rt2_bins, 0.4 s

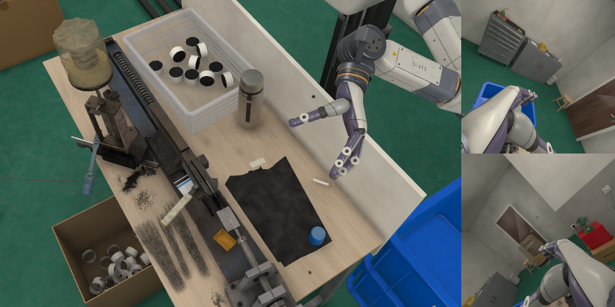R 586 -172 472, 30 95 -9, 95 -29 8, 96, tips 15 -12 123, 21 106 124, 4 106 125, -13 107 122, -28 104 102. L 567 482 520, 95 1 -30, 6 -98 16, 96, tips 15 12 123, 21 -106 124, 4 -106 125, -13 -107 122, -28 -104 102. Camera 937 765 1163, -30 -46 -84, -85 53 1

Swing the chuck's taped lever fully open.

0 128 128 128 128 128 128 0 128 128 128 128 128 128 128 128 128 128 128 128 128 128 128 175 91 51 112 162 107 0 128 128 128 128 128 128 128 128 128 128 128 128 128 128 128
